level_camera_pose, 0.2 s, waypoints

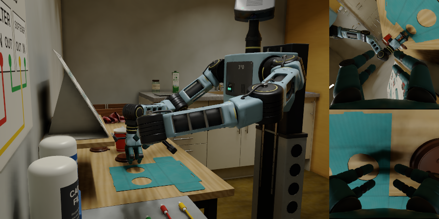R -128 400 1134, 0 100 0, -29 0 96, 37, tips 19 -27 111, 19 26 111, -19 26 111, -19 -26 111. L -40 201 878, -4 24 97, -69 70 -21, 40, tips 19 28 131, 19 -28 131, -19 -28 131, -19 28 131. Base. Camera 415, 0 15 99, 100 -1 0
R468600533500600500471500596037t500500500i500500500m500500500r500500500 L490550470496524597431570479040t500500500i500500500m500500500r500500500 B500500500

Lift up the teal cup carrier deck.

R468605533500600500471500596037t500500499m500501500
